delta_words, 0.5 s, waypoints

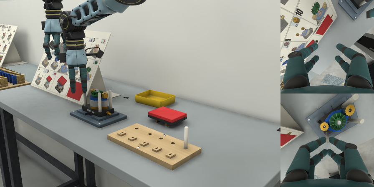R -210 277 971, 1 100 -2, 25 -2 -97, 4, tips 19 -9 131, 19 11 131, -19 5 130, -19 -6 130. L -316 188 1132, 0 100 0, -13 0 -99, 44, tips 19 30 131, 19 -30 131, -19 -31 131, -19 30 131. Base. Camera 1258, 0 29 96, 100 1 0

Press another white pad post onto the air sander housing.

R right 0 open 14t500492500i500507500m500509501r500491501 L right 0 tipaway 0 close 1t500499500i500500500m500500500r500500500 B500500500
